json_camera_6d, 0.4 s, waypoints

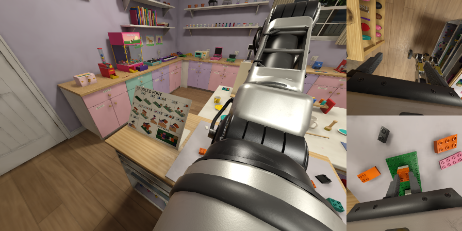R 271 203 556, 1 81 59, 85 30 -43, 24. L -473 301 -101, 0 81 59, 53 -50 69, 110. Base. Head -58 36. Camera 562, 0 -81 -58
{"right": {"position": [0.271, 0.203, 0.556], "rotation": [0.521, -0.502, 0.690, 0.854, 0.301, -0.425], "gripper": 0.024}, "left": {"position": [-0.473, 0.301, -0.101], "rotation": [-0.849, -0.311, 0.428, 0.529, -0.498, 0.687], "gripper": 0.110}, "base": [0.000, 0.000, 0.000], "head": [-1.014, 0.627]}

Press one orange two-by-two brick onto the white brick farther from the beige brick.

{"right": {"position": [0.271, 0.206, 0.558], "rotation": [0.520, -0.495, 0.696, 0.854, 0.302, -0.424], "gripper": 0.000}, "left": {"position": [-0.472, 0.299, -0.100], "rotation": [-0.849, -0.310, 0.428, 0.529, -0.496, 0.689], "gripper": 0.110}, "base": [0.000, 0.000, 0.000], "head": [-1.012, 0.627]}
